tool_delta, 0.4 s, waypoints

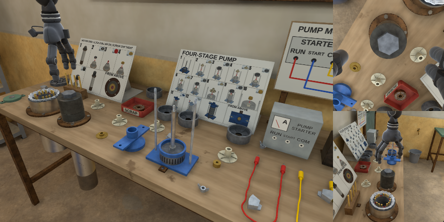R -405 260 808, 0 100 1, -6 -1 100, 125, tips 0 -75 177, 15 73 178, -15 73 178. Camera 486, 1 48 88, 100 -2 0

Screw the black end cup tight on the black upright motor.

R499501498500500500501t500500500i500500500m500500500
